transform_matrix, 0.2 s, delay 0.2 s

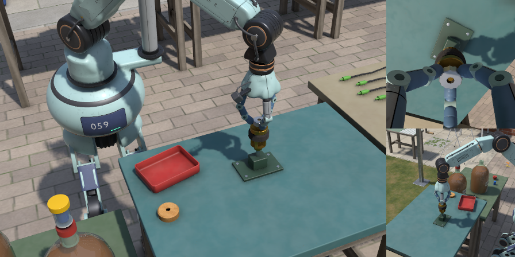R 448 362 161, 0 0 -100, -100 5 0, 24, tips 0 -20 146, 17 10 146, -18 10 146. Camera 1332 -69 871, -77 22 -60, 31 95 -5
matrix: -0.052 -0.999 -0.003 0.448 -0.999 0.052 -0.001 0.362 0.001 0.003 -1.000 0.161; gripper: 0.024; thumb: 0.000 -0.020 0.146; index: 0.017 0.010 0.146; middle: -0.018 0.010 0.146

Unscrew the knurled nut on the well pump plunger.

matrix: 0.469 -0.883 -0.003 0.448 -0.883 -0.469 -0.003 0.362 0.001 0.004 -1.000 0.165; gripper: 0.010; thumb: 0.000 -0.007 0.140; index: 0.001 0.000 0.137; middle: 0.001 0.000 0.136
